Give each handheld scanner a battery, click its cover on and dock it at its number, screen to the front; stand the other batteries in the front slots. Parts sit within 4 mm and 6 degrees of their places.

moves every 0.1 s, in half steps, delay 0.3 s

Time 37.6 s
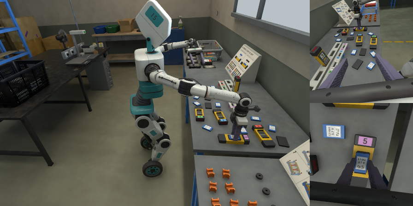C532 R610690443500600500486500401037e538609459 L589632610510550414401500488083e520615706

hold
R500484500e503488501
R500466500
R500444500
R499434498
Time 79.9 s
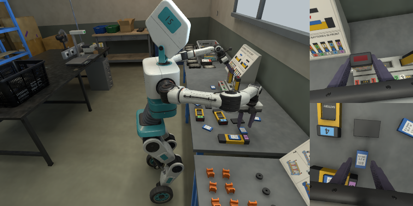C532 R632687463500600500600500494056e577605413 L669658621558581494489501401059e556617625

R500510500500500500460
R500502500500500500460
R500500500500500500490
R500500500500500500490
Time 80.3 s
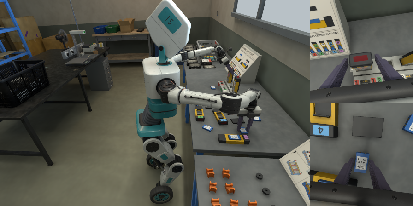C532 R632695463500600500600500494037e578609413 L669659621557582494489500401081e557617625

R500500500500500500490
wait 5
R498482501 L496488500
R497462503 L489472501
R486444522 L478450501
R468440545500498500500 L473438504
R450452569498496501500 L475434503
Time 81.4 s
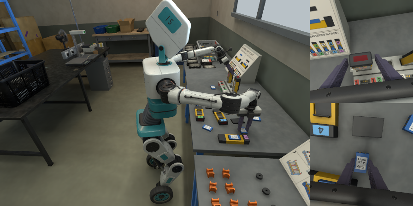C532 R632694463500600500600500494037e578608413 L669658621557582494489500401081e556616625

R440468585498496501500e515476533 L479434503
R435482593501496502500e518480540 L487448500
R433488594503496501500e518482545 L494466501
R435498589 L498484501
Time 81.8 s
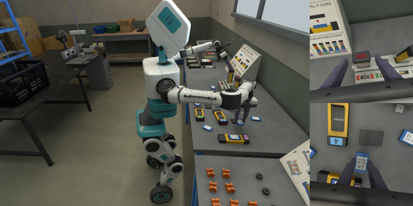C532 R627683470501600500600499495037e578603414 L664648621557582494489500401081e553612629

R445508578500498500500
R464520552
R483526525501498502500
R493520508
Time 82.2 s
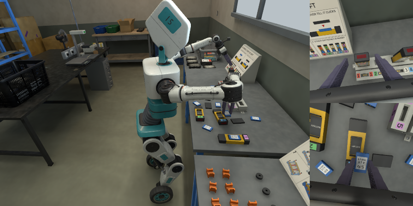C532 R613679490500600500600500498037e582599424 L662638621557582494489500401081e553608629

hold
hold
hold
R502512499
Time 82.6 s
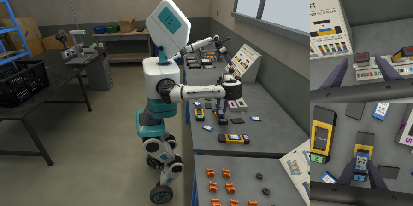C532 R607684500500600500600500499037e585601429 L662638621557582494489500401081e553608629

R502524499
R502530499502500499500
R500528500
R500516500
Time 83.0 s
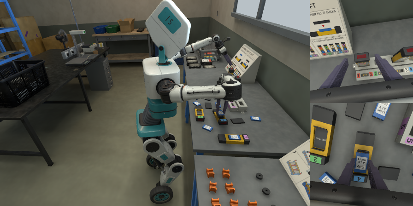C532 R607686500500600500600500499037e585601429 L662638621557582494489500401081e553608629

hold
hold
R500502500500500500514
hold
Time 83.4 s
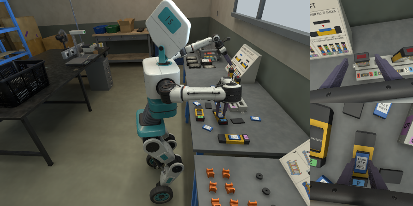C532 R607690500500600501600500499037e585604429 L662638621557582494489500401081e553608629

hold
hold
hold
hold
R500484500
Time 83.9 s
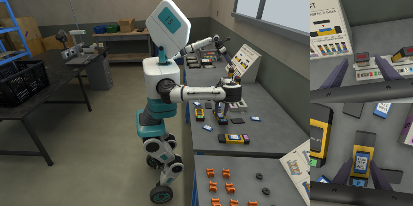C532 R607690500500600500600500499051e585604429 L662638621557582494489500401081e553608629

R498466505
R495454527500504500500
R489454553500506500517
R482470581498510501500
R477488599500512500500e516488592 L500500500
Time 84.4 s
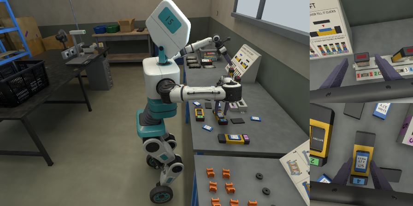C532 R607687500500600501600500499051e585602429 L662638621557582494489500401081e553608629

R474502606500514500500
R476508606500514500500
R477516599500512500500
R481520583501510497500
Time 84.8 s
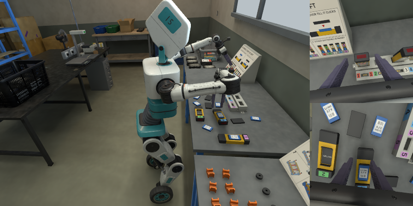C532 R603680516500600500600500492054e588599443 L662638621557582494489500401081e553608629

R487524554501506497500
R495524527502504499500
R498516510
hold
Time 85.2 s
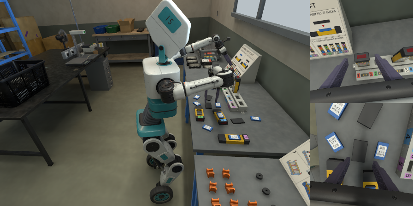C532 R599683535499600499599501484068e588601464 L662638621557582494489500401081e553608629

hold
R502500499
hold
hold
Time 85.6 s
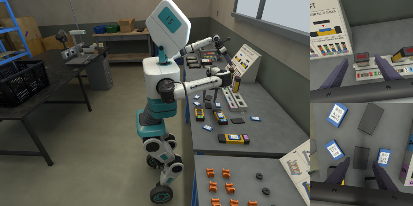C532 R597687541500600500598500481068e588603468 L662638621557582494489500401081e553608629

R498518501
R497536503500498500500
R497542503
R497536503500498500460
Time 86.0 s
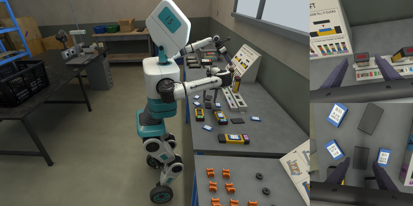C532 R597687541500600500598500481068e588603467 L662638621557582494489500401081e553608629

R498522501500500500460
R500510500500500500460
hold
R500500500500500500460
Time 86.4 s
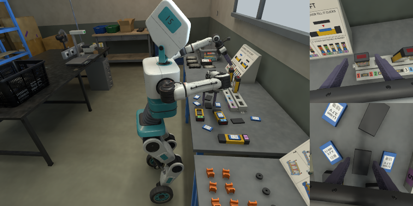C532 R597695541500600500598500483068e588608469 L662638621557582494489500401081e553608629

R500500500500500500490
R500500500500500500490
R500500500500500500490
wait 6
R500482500
R500462496
R504446476500498500500
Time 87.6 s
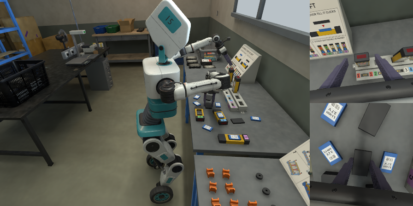C532 R597696541500600500598500482048e588608469 L662638621557582494489500401081e553608629

R511442451500494500500
R520450423500490500500
R523466401498488501500
R525478392499488503500e494480400
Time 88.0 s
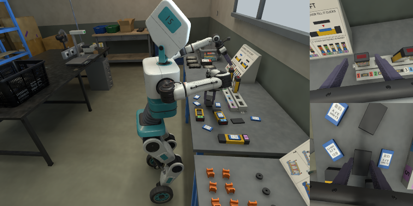C532 R597689539500600500599500483048e589604466 L662638621557582494489500401081e553608629

R527486391499488503500
R526496398498488501500
R522508409498490501500
R515520441498494501500
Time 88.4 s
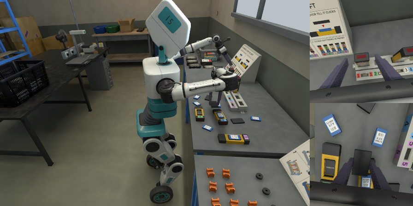C532 R602680520500600501600500491048e588599446 L662638621557582494489500401081e553608629

R507528473498496501500
R503520492
hold
R500500500
